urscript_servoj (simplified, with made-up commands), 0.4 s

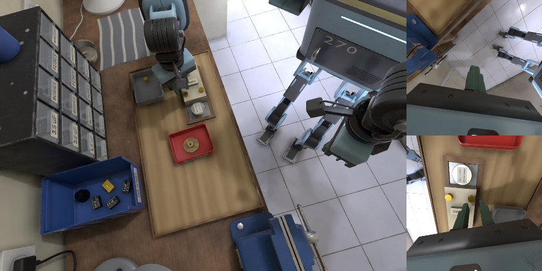R joints 112 69 -81 110 -89 96 149, 455 -375 982, 1 1 -100, 95 -31 1, 24. L joints 130 23 -84 105 106 -98 -3, 426 55 1086, 0 0 -100, -100 -4 0, 0. Torso joints 425. Base. Camera 670 -50 1532, -22 -28 -93, -61 78 -9
right: servoj([1.9516, 1.2118, -1.4147, 1.9232, -1.5496, 1.6692, 2.6019])
right: rq_move(198)
left: servoj([2.2624, 0.3952, -1.4627, 1.8309, 1.8549, -1.7101, -0.0598])
left: rq_move(255)
set_torso([0.425])
set_base([0.000, 0.000, 0.0000])

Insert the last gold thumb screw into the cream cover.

right: servoj([1.9887, 1.2742, -1.4407, 1.8264, -1.5462, 1.6734, 1.6940])
left: servoj([2.2665, 0.3949, -1.4603, 1.8302, 1.8573, -1.7126, -0.0592])
set_torso([0.424])
